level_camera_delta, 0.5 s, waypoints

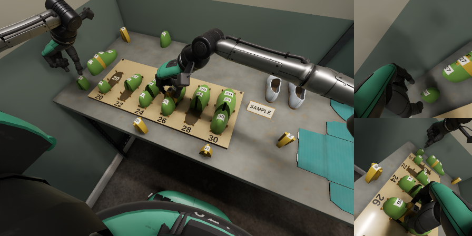R -42 409 355, 0 100 0, -92 0 40, 16, tips 16 25 124, 15 69 125, 6 45 63, -10 43 56, -22 42 51. L -407 388 464, -5 98 -17, 95 -1 -31, 28, tips 15 -17 124, 16 -77 126, 7 -44 74, -10 -40 66, -21 -39 59. Base. Head 20 51. Camera 467, -4 85 53, 100 4 0

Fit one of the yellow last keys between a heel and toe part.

R500513500500500500485t502517495i502483496m500500500r500499500l500500500 L500500500500500500499t500500500m500500500r500500500l501500499 E500499
